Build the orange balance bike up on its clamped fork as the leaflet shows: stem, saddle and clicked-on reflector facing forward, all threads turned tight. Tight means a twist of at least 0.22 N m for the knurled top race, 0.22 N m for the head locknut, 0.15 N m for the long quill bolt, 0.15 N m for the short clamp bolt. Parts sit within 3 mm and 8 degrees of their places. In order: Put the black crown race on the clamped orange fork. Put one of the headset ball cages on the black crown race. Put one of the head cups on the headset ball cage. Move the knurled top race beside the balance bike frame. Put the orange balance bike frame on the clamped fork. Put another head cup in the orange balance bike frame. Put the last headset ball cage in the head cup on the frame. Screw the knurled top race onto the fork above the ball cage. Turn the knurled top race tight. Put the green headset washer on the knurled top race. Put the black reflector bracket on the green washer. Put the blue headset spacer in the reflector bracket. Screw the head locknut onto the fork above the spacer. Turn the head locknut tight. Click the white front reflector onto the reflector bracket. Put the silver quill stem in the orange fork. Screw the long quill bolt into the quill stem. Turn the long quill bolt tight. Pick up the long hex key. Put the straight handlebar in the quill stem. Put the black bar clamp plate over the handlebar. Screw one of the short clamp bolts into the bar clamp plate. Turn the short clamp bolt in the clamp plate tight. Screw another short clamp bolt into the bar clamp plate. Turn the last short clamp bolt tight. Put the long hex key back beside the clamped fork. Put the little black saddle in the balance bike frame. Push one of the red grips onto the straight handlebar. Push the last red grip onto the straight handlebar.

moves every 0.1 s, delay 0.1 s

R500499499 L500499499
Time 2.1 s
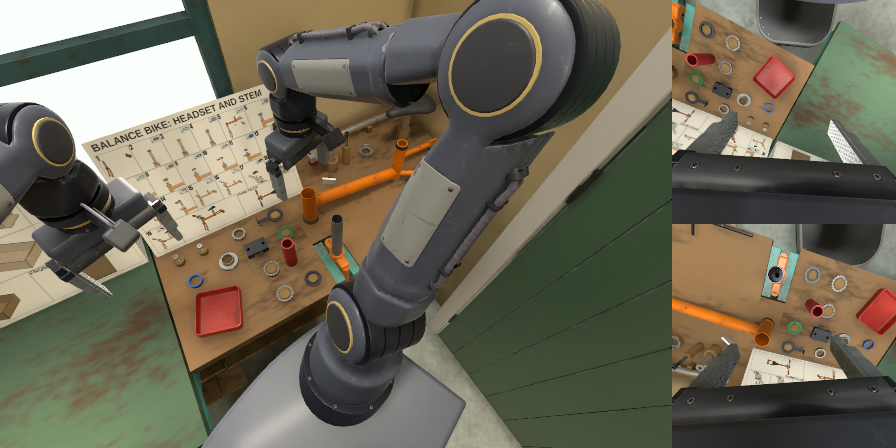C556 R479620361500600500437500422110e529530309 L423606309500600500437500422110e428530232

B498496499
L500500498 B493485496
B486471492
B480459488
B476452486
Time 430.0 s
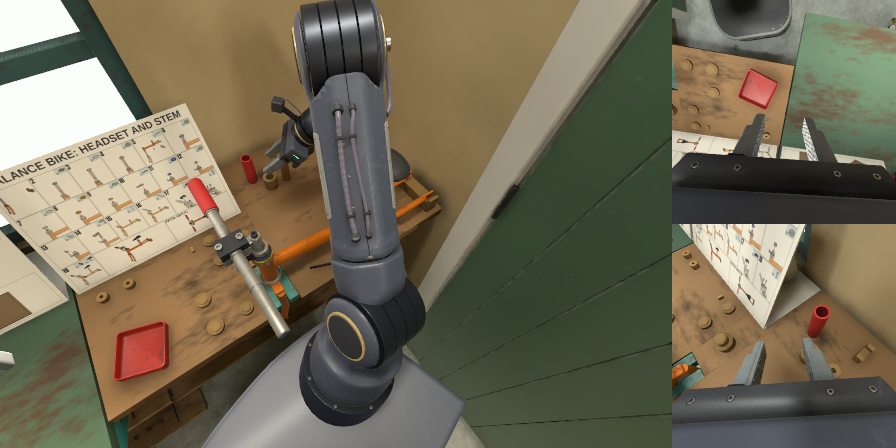C556 R453645396429570502500497600044e497545342 L384610271499600504422502438045e424529203

R481521517503531511500e494513514 L494502489
R484521515504528509500
R486519514504524507500
R487515512503517504500
R489511509503510502500
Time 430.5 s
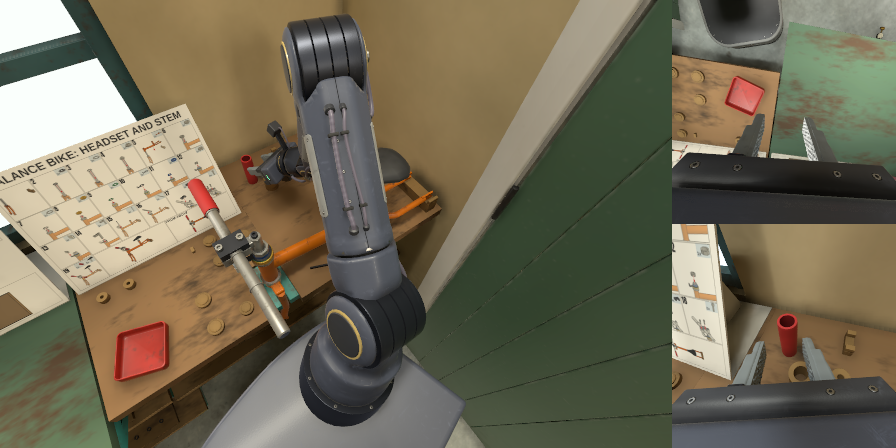C556 R442657407431553549558500581044e491554349 L379611263500600500422500438045e423529203

R494505504502504501500
hold
hold
hold
L500499499
R499500500
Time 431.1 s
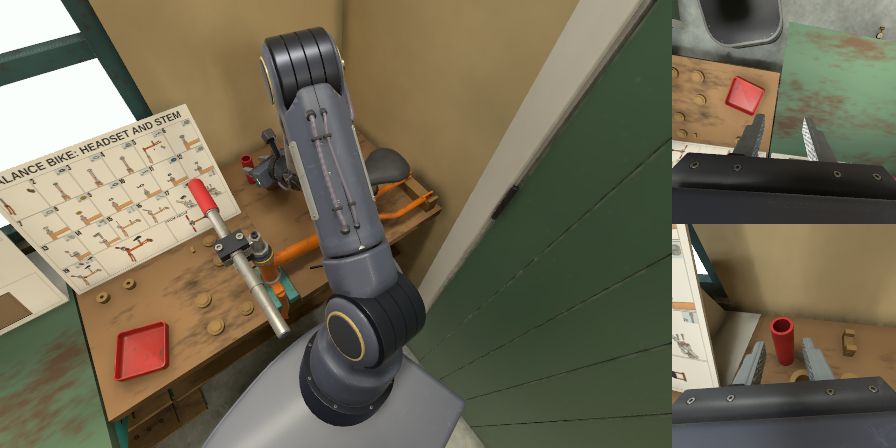C556 R439660410435550557566500576044e485557351 L379611263500600500422500438045e423529203

R494503504
R489507508
R488509509
R488508509
R489506508
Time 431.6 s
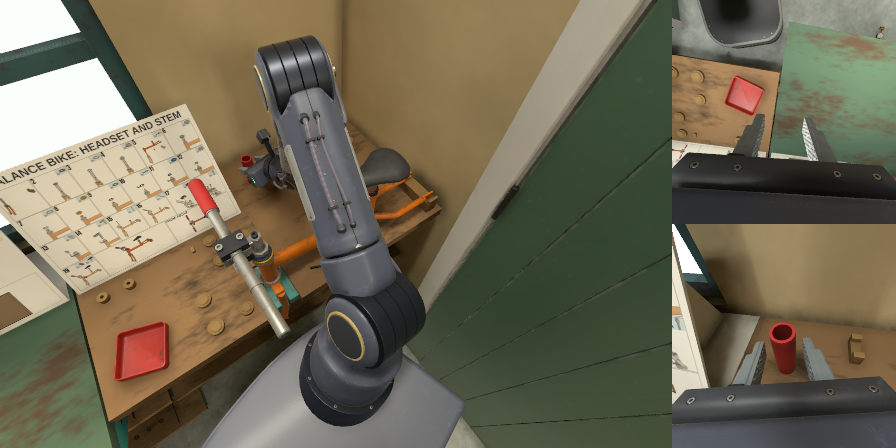C556 R435664414435550557565500576044e482561352 L379611263500600500422500438045e423529203

R492505506
R496502503
R499500500
hold
R501499499500500500474
hold
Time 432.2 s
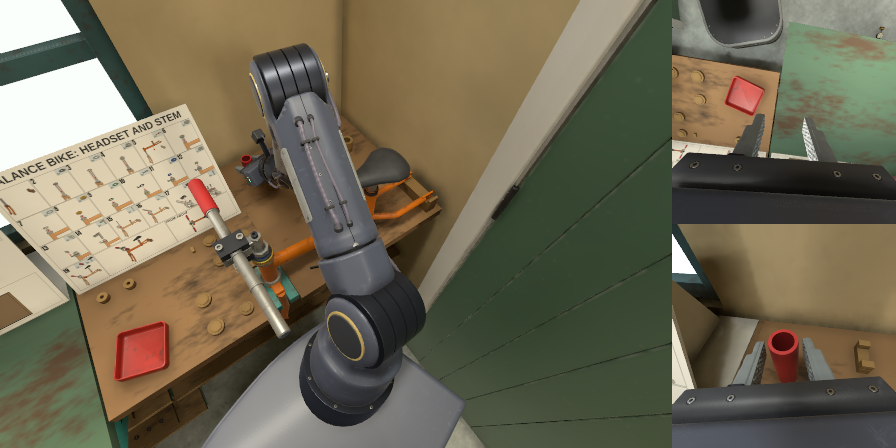C556 R432666416435550557565500576044e480564354 L379611263500600500422500438045e423529203

hold
hold
hold
hold
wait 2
R501488497500499500500
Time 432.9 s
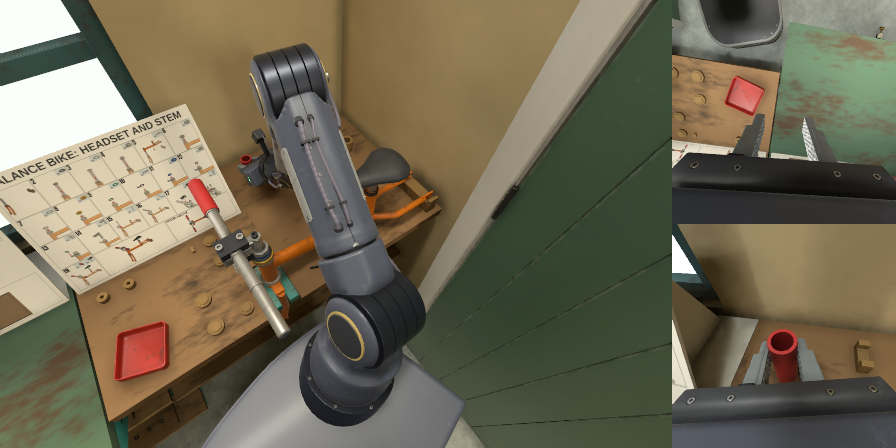C556 R432666416435550557565500576029e480564354 L379611263500600500422500438045e423529203

R500478494499496499500
R500476483497488496500
R501479474495481493500
R501480470494478492500e522478487
R502479467493476490500e507479481
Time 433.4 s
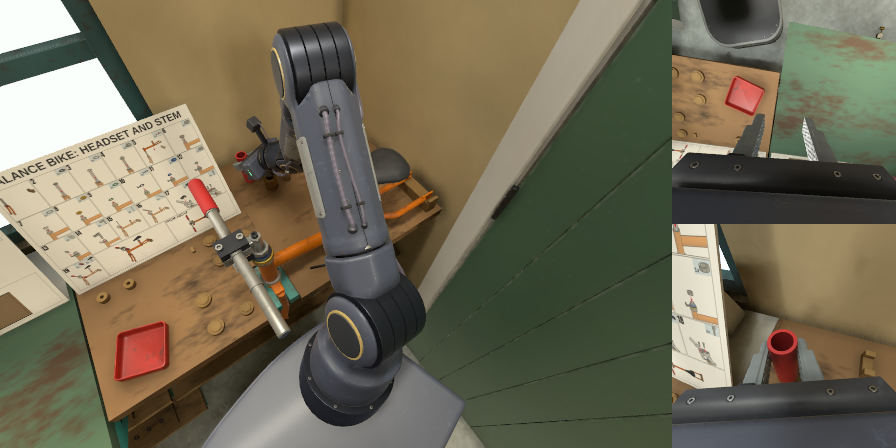C556 R432656408429557540549500587029e489555350 L379611263500600500422500438045e423529203

R502480465493476490500e499482480
R504478463492474489500e497484481
R505476459491470488500e495486481
R507473455491467486500
R509474455492466484500
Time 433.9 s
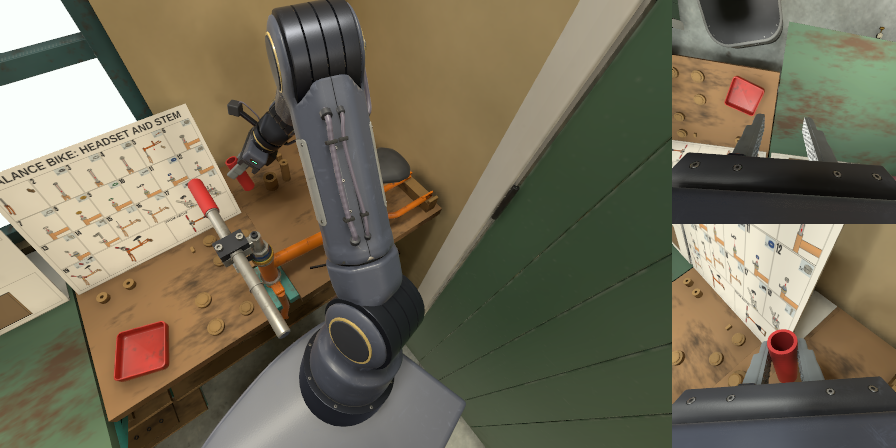C556 R433644388433574496502508600029e490545340 L378611263500600500422500438045e423529203

R510475458493466483500
R510477461496465483500
R510479465498465483500
R510480468500465483500
R511482471501466483500
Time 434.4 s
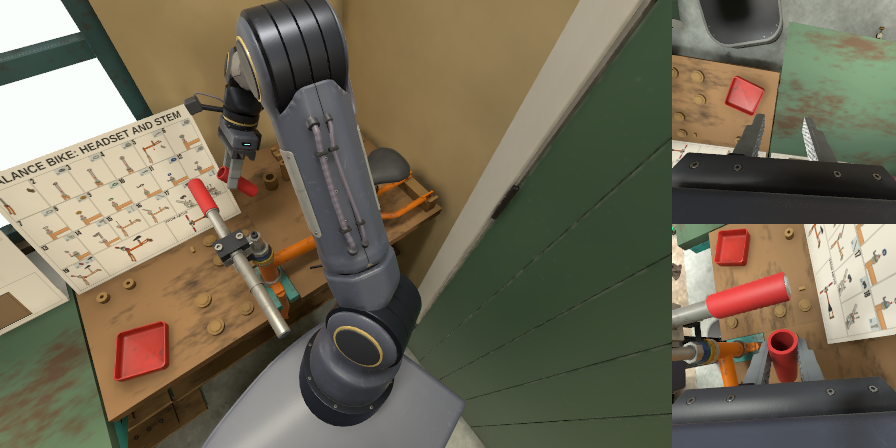C556 R438631368474588459448523582029e485541332 L379611263500600500422500438045e423529203

R510484475503466483500
R510485477505465483500
R509485479506466484500
R509484480508466485500
R508483481510465486500
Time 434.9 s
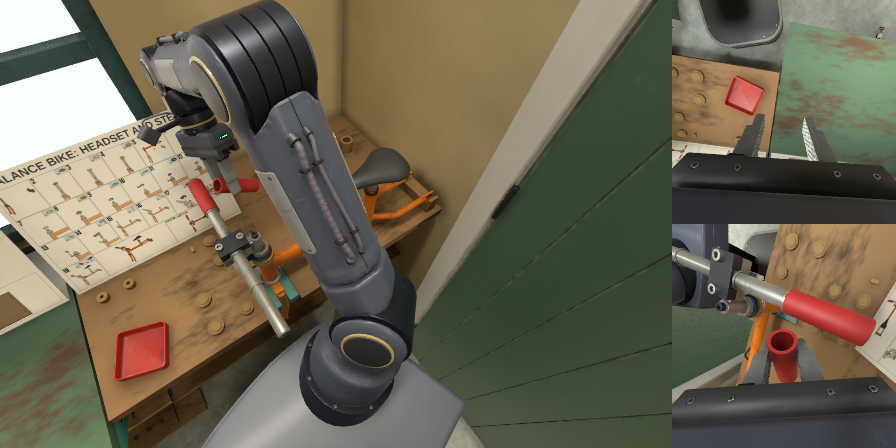C556 R443623356526591467417539541029e477540324 L379611263500600500422500438045e423529203

R507483482511466488500
R506484483512466489500e503489468
R505483483513466490500
R503483484514467492500
R502483485515466493500
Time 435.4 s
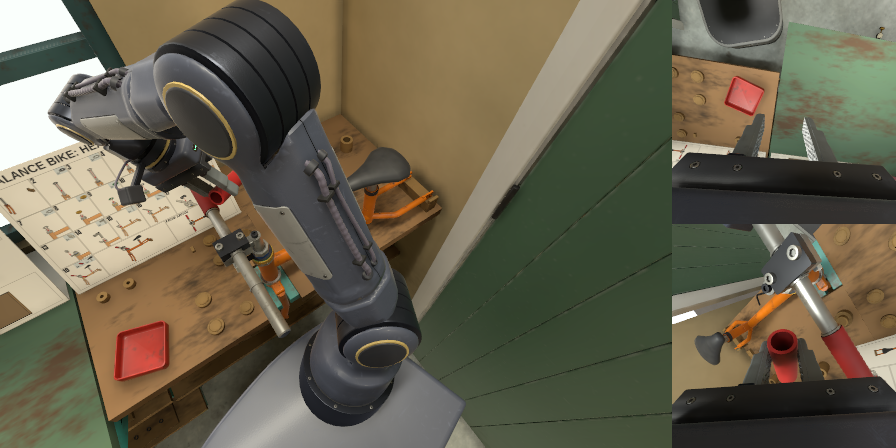C556 R446614347552584514415553496029e479534308 L379611263500600500422500438045e423529203

R501483485516467494500
R500483485516467495500
R499483484516467495500
R499488485514471496500
R499498487510478498500
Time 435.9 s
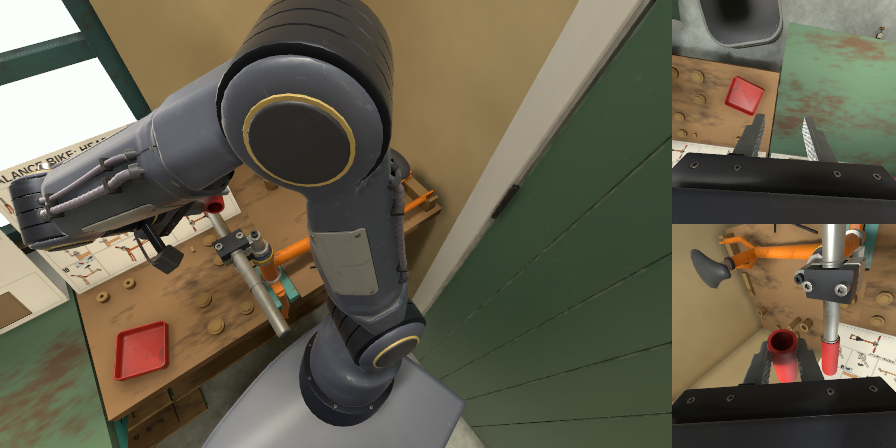C556 R445606339534567566434567465029e492528297 L378611263500600500422500438045e423529203

R500505491506486500500
R500505495
R501501498500499500500
hold
hold
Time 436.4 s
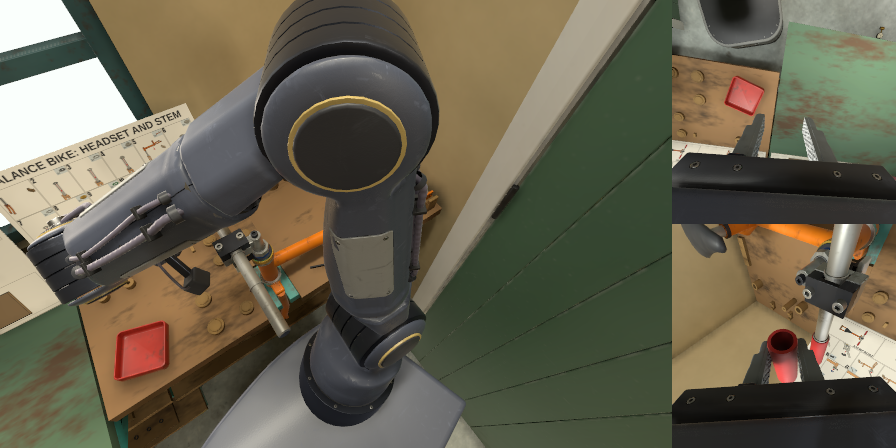C556 R445607336522561576442571460029e497527295 L378611263500600500422500438045e423529203

hold
R501500500
B498501500
B492503500
B481506500
B469509500
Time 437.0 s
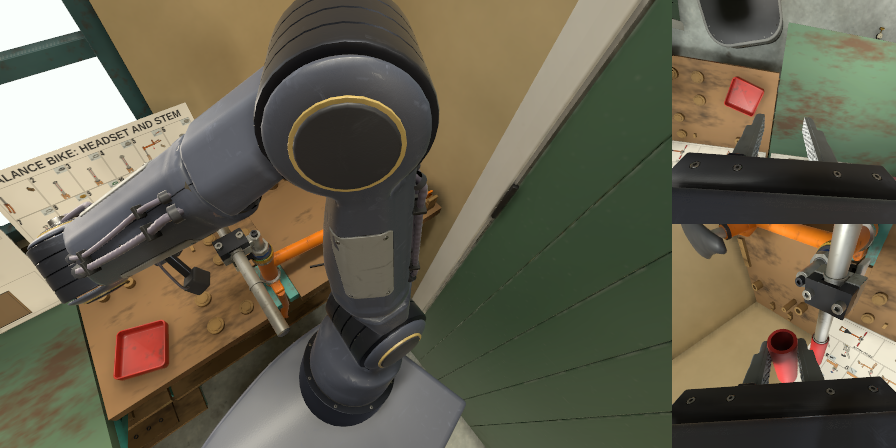C556 R445607336522562576442571460029e497527295 L379611263500600500422500438045e424529202

B459512500
B450515500
B445517501
R500499500501500500500 B441518501
B437519500
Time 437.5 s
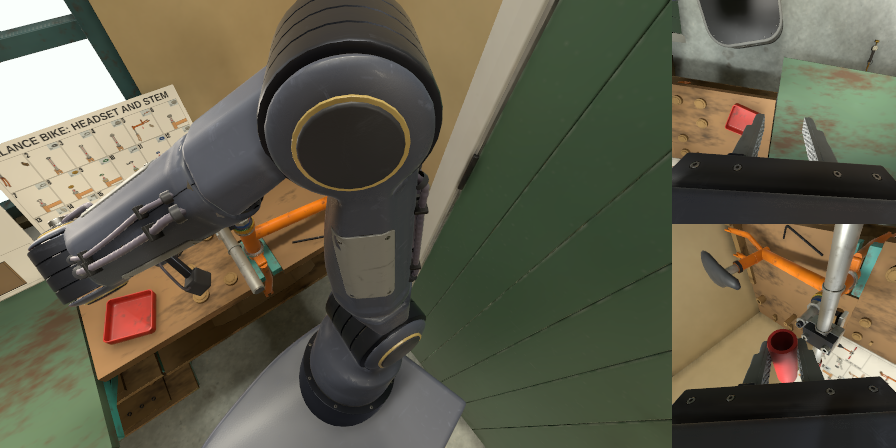C556 R445607336522562576442571460029e497527295 L379611263500600500422500438045e423529202

B437520500
B439519500
B444517501
B449516501
B458513500
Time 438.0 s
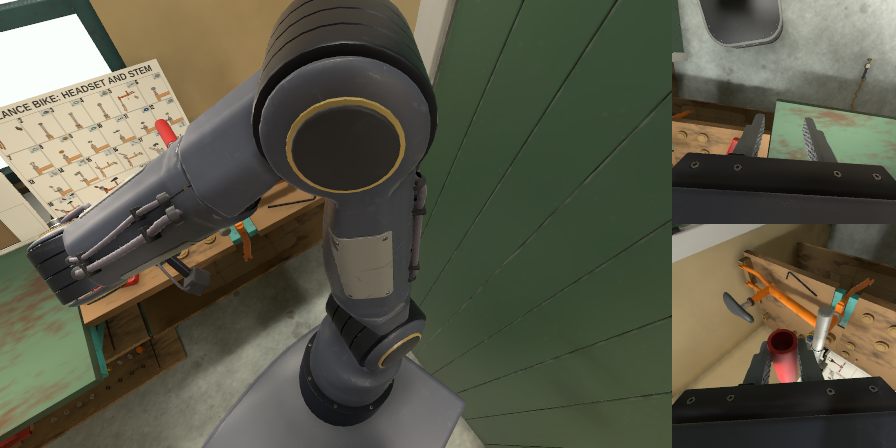C556 R445607336522561576442571460029e497527295 L378611263500600500422500438045e423529203

B468510500
B478506500
B490503500
hold
hold
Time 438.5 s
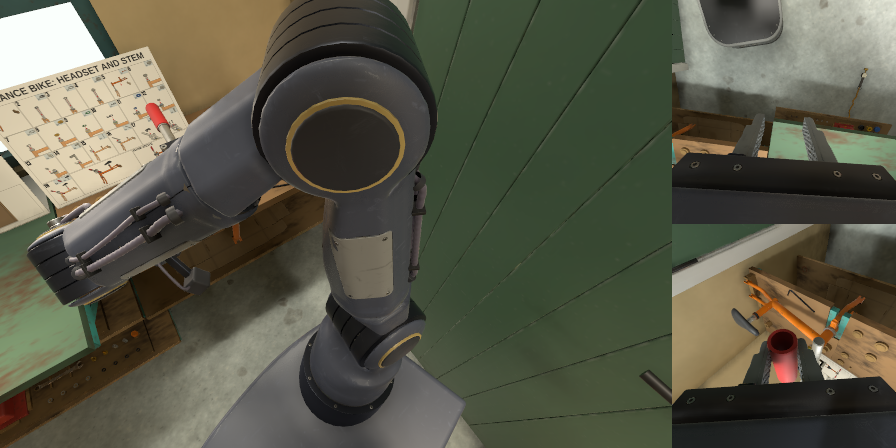C556 R445607337522561576442571460029e496527296 L378611263500600500422500438045e423529204

hold
hold
R506500502
R509502505
R509503506
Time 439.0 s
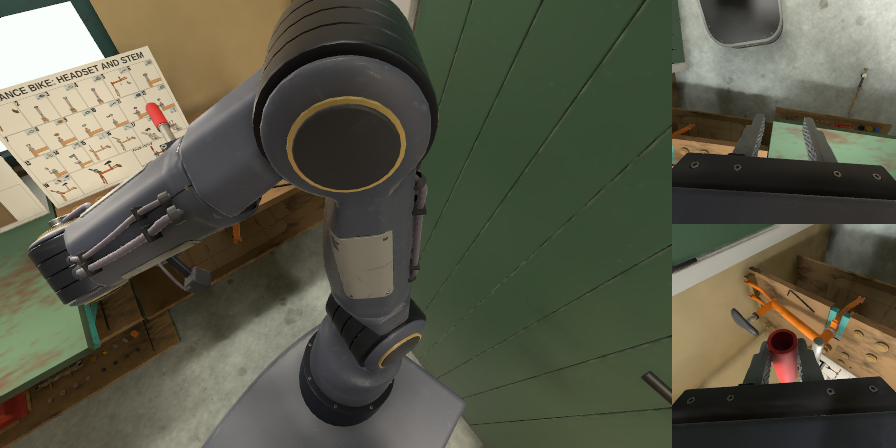C556 R446607337522561576442571460029e497527296 L378611263500600500422500438045e423529203

R508502504
R505501502
hold
hold
hold
hold
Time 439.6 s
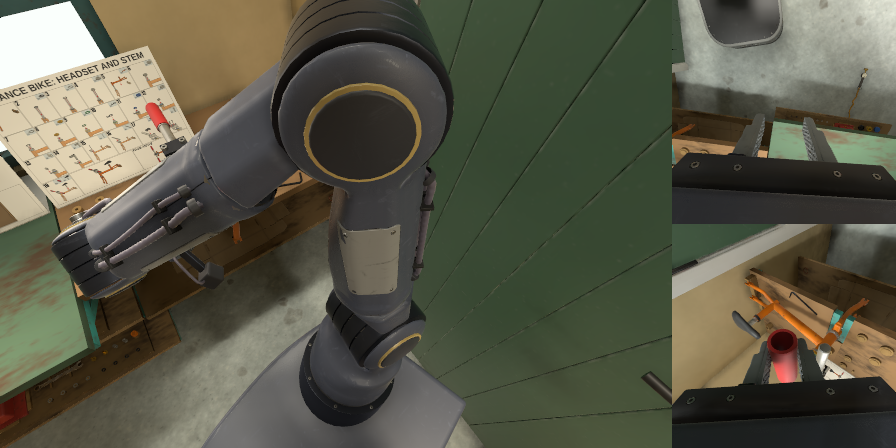C556 R448608339522561576442571460029e499527297 L378611263500600500422500438045e423529203

hold
hold
R502499500
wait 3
R499509499
R497519499
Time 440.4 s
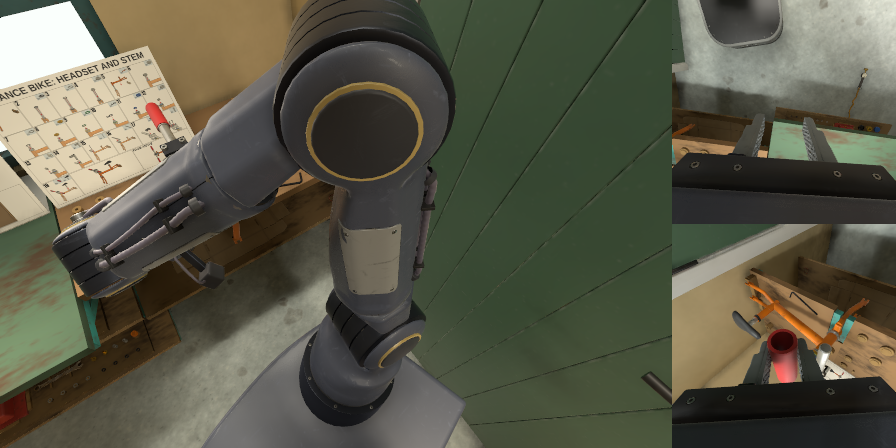C556 R449608339522561576442571460029e499527297 L378611263500600500422500438045e423529203

R496525498
R496528497
R496529497
R496528498
R497523498
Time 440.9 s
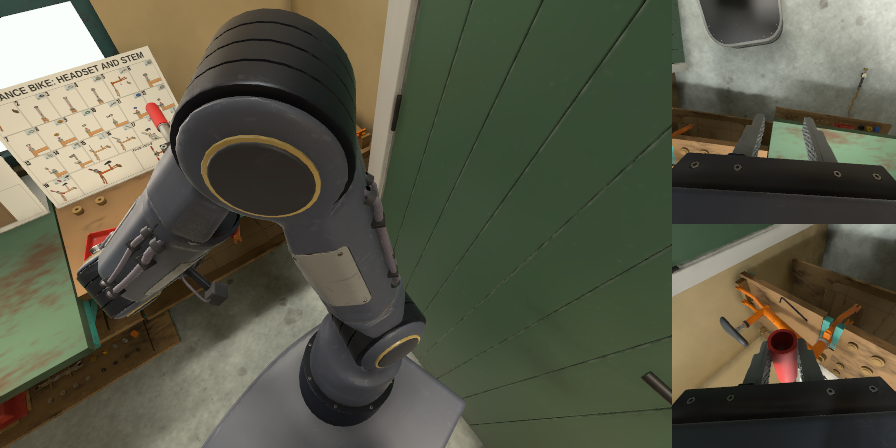C556 R446623338522561576442571461029e487529292 L378611263500600500422500438045e423529203

R498517498
R499508499
hold
hold
hold
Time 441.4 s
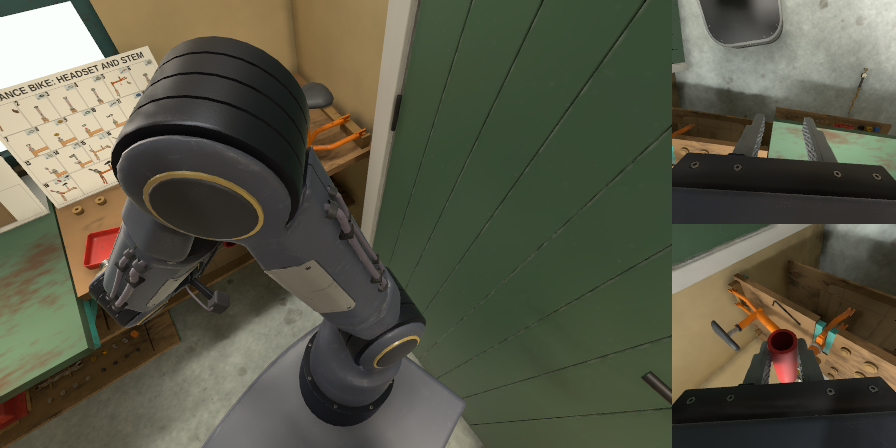C556 R445629338522561576442571460029e479531290 L378611263500600500422500438045e423529203

R501500501
R499500502500500501500
R498499504
R498499504
R498500504
R498500504
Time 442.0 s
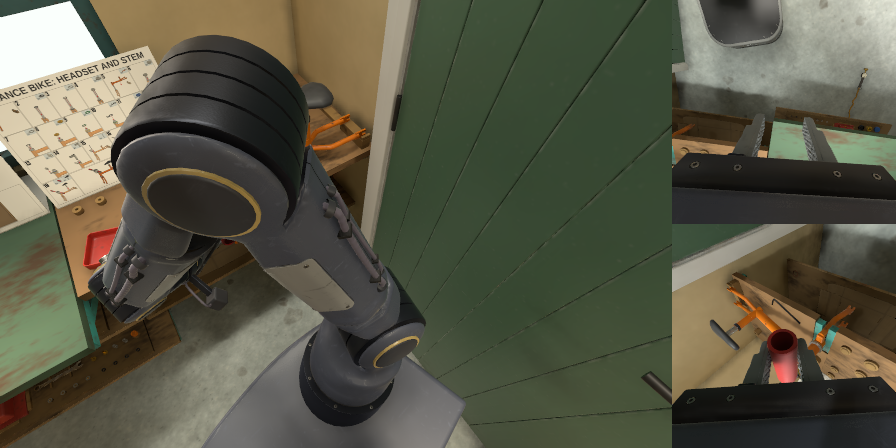C556 R444629339522561576441570460029e479531291 L378611263500600500422500438045e423529203

R498499504
R498499504
R499499503
hold
hold
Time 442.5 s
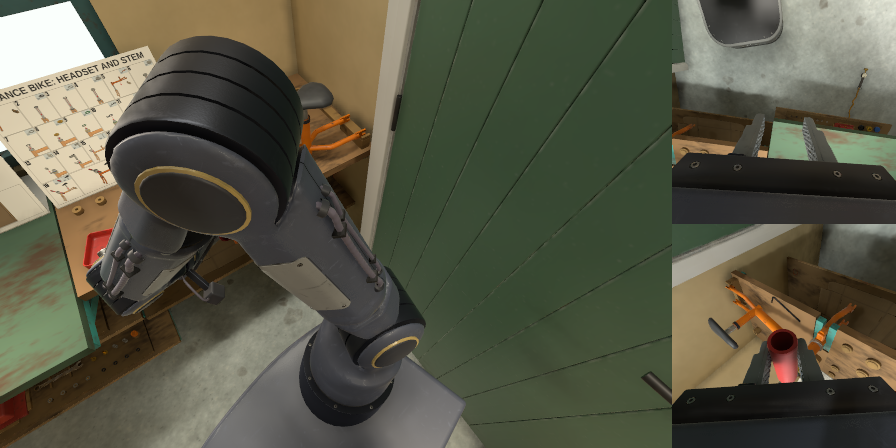C556 R442629341522561576441570460029e478532291 L378611263500600500422500438045e423529203

hold
R497500506
R492500512
R490500516
R490499515
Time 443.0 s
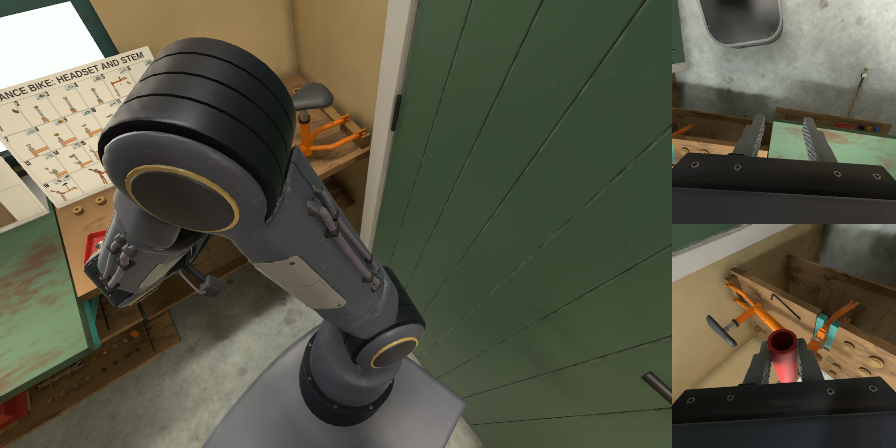C556 R440629345522561576441571460029e476532292 L378611263500600500422500438045e423529203

R491499515
R490499516
R490500516
R491500515
R492499513
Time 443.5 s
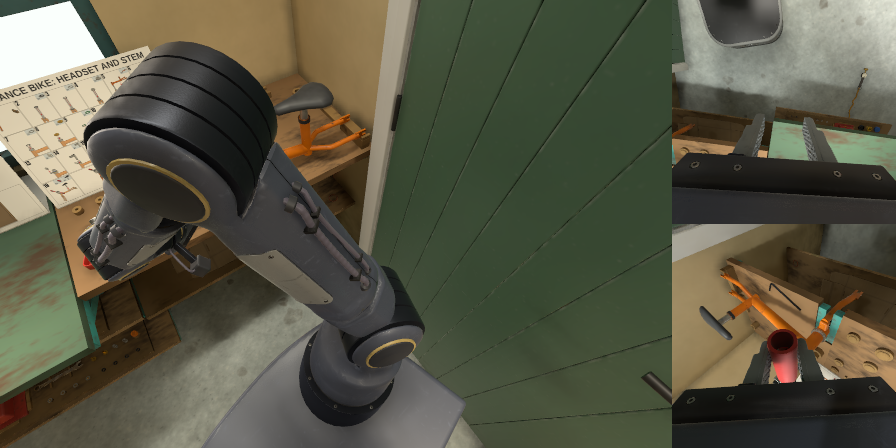C556 R434629353522561576441571460029e472535295 L378611263500600500422500438045e423529203

R493499511
R497500506
hold
R501500500
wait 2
R500499502
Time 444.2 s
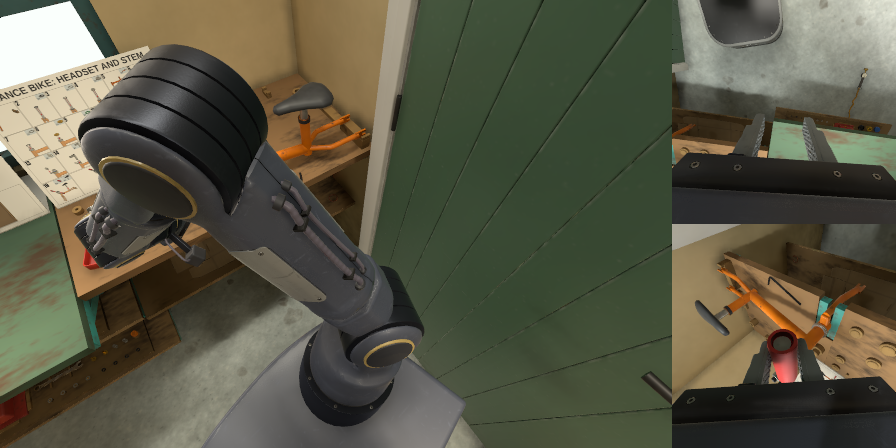C556 R431629357522561576441570460029e470536297 L379611263500600500422500438045e423529203

R499499503
R498500504
R498500503
R499500503
R498500504
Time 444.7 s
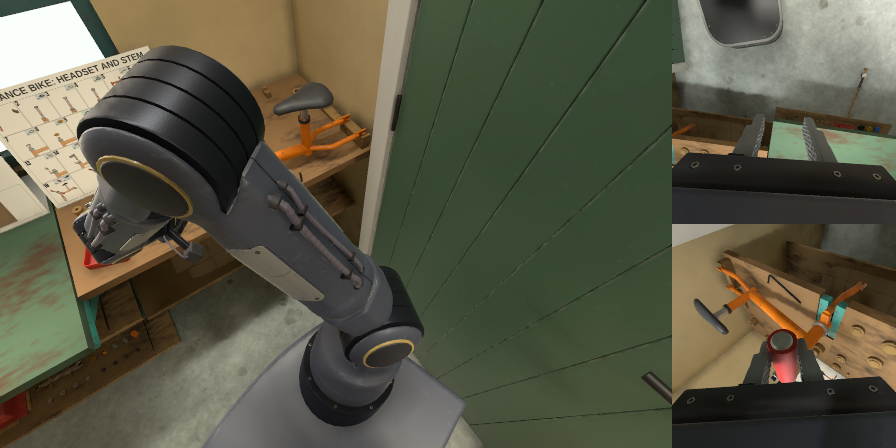C556 R430629359522561576441571460029e469536298 L378611263500600500422500438045e423529203

R501500500
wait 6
R501500499500500500517
hold
hold
hold
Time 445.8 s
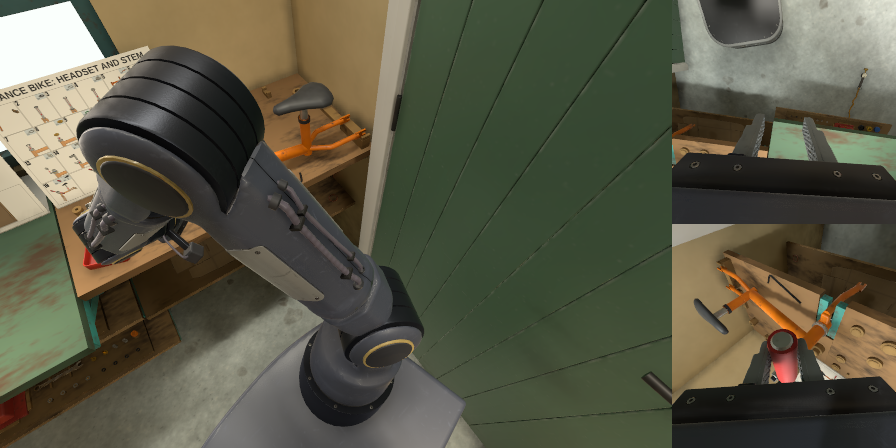C556 R430629358522561576442571460029e469536298 L379611263500600500422500438045e423529203

hold
hold
hold
hold
R502499500
hold
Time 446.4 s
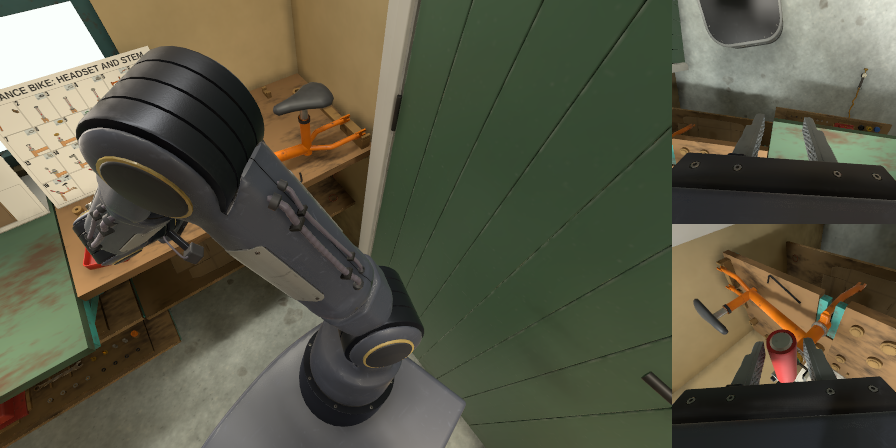C556 R430629358522561576441571460046e469536297 L379611263500600500422500438045e423529203

hold
hold
R498492490
R495482481500500500534
R495471477
R496464480
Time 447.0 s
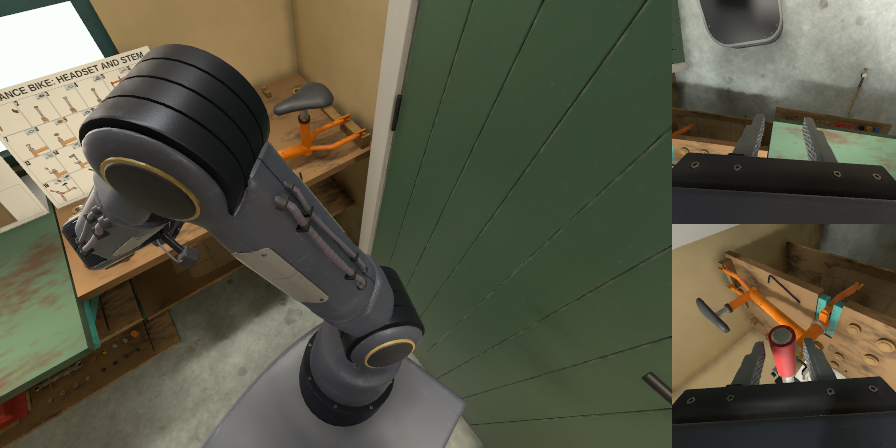C556 R429626354522561576442571460046e471535296 L379611263500600500422500438045e423529203

R498457488
R500455496
R501464500
R501475501
R501487501
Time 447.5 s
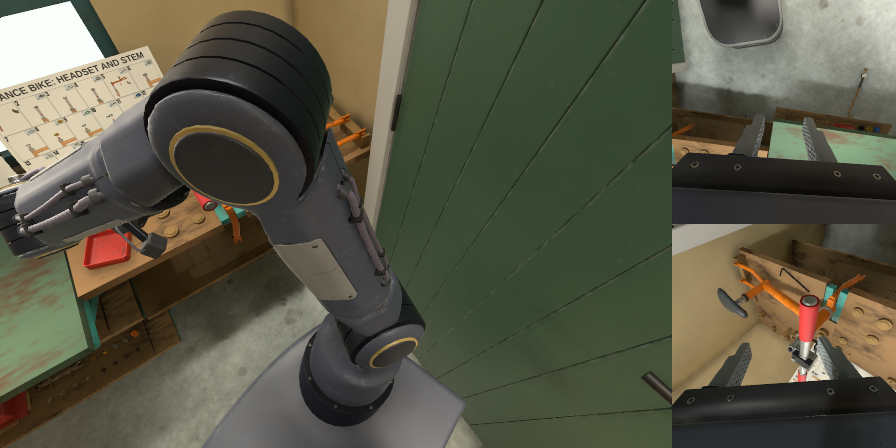C556 R428605349522562576441570460080e483530296 L378611263500600500422500438045e423529203

hold
hold
hold
hold
R502499499
hold
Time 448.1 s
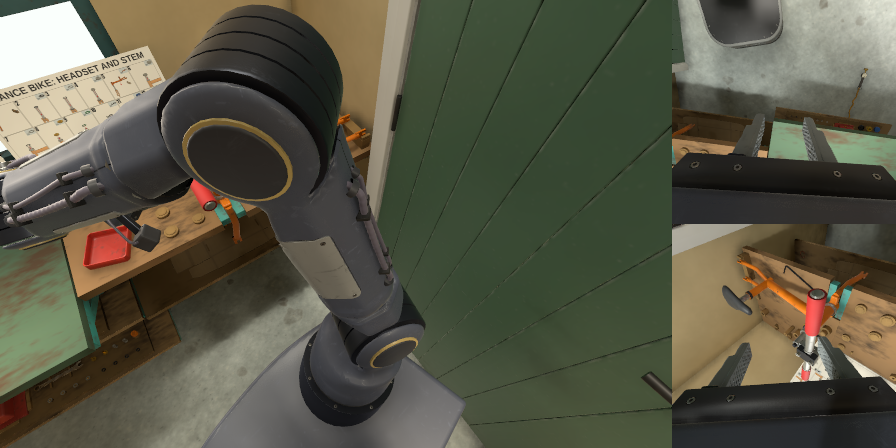C556 R428602349522561576442571460080e484530296 L378611263500600500422500438045e423529203

hold
hold
hold
hold
hold
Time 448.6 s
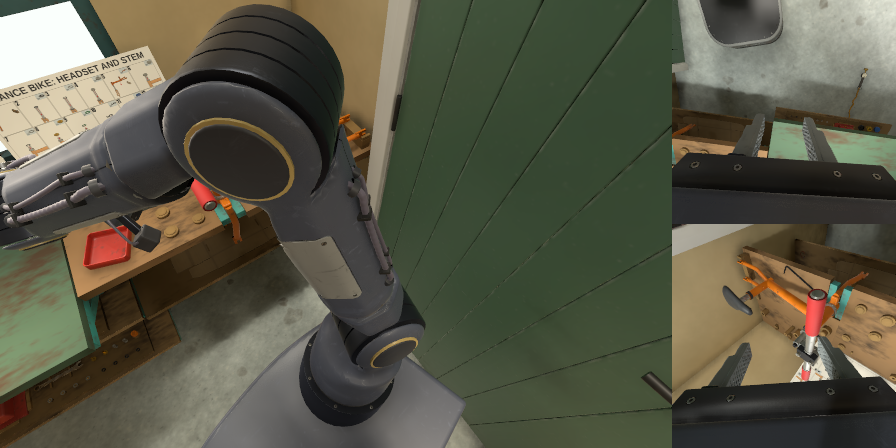C556 R428602349522561576442571460080e484530296 L378611263500600500422500438045e423529203

hold
hold
hold
hold
hold
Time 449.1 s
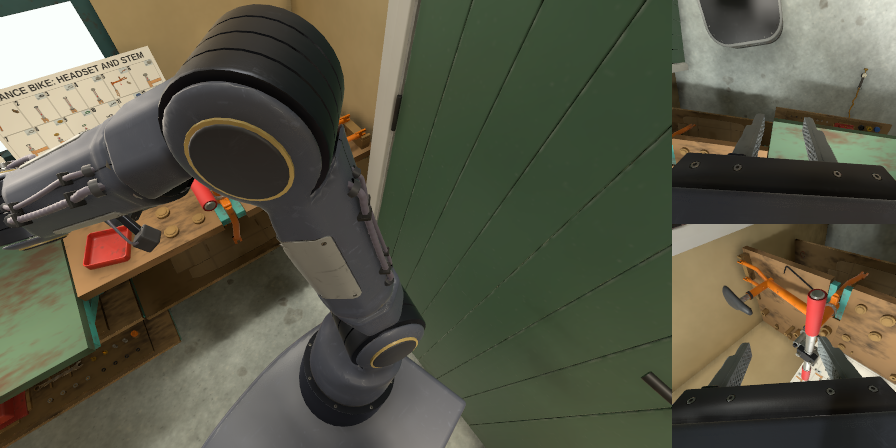C556 R428602349522561576442571460080e484530296 L378611263500600500422500438045e423529203

done
